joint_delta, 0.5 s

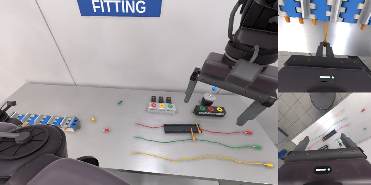R joints 146 11 -102 97 -84 54 173, 374 10 443, 0 0 -100, 0 100 0, 110. L joints 70 122 -112 69 -56 23 -108, 15 742 78, 0 -1 -100, 50 -87 1, 10. Torso joints 854. Base. Camera 121 52 669, 60 41 -69, 57 -82 0

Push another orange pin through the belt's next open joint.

R500500500501500499501500 L535481443482532496509490 T501 B500500500
